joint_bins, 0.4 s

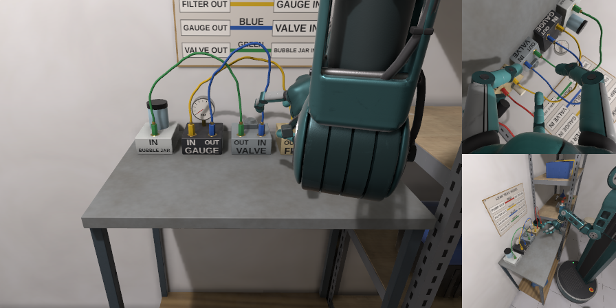R joints 61 -6 120 15 -100 -43, 363 -256 161, 84 -20 -50, 49 -11 86, 64, tips 0 -40 153, 35 20 152, -35 20 152. Torso joints 834. Base. Camera -38 253 384, 66 -61 -45, -68 -73 0

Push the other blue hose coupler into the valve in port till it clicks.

done
